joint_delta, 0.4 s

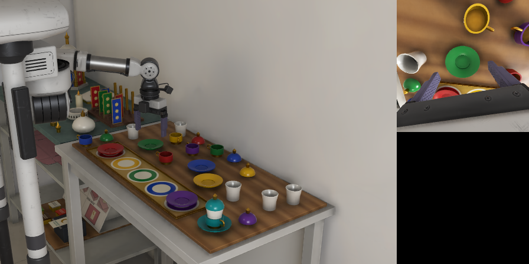R joints -78 96 96 109 87 83 129, 675 187 840, 0 0 -100, 34 -94 0, 104. Torso joints 596. Base. Camera -272 -1380 1555, 55 75 -37, 81 -59 1

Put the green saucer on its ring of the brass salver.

R502487519499519486498500 B500500500
